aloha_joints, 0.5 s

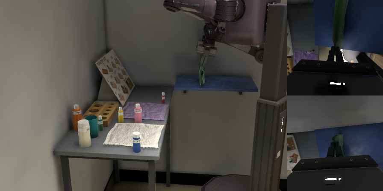R joints -3 11 -15 123 12 -101 63, 452 -193 217, 29 -5 -96, -81 -54 -22, 4. L joints 97 2 -112 117 -71 -20 146, 347 -36 217, 29 -5 -95, -81 -55 -22, 5. Torso joints 869. Base. Camera -704 1630 688, 64 -70 -32, -74 -67 -2
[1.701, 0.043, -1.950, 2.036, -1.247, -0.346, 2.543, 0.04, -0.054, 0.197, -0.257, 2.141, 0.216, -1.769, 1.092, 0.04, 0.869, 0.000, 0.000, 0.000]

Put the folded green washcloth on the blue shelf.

[1.664, 0.113, -1.986, 2.005, -1.163, -0.361, 2.436, 0.00, 0.002, 0.210, -0.304, 2.047, 0.208, -1.761, 1.128, 0.00, 0.869, 0.000, 0.000, 0.000]
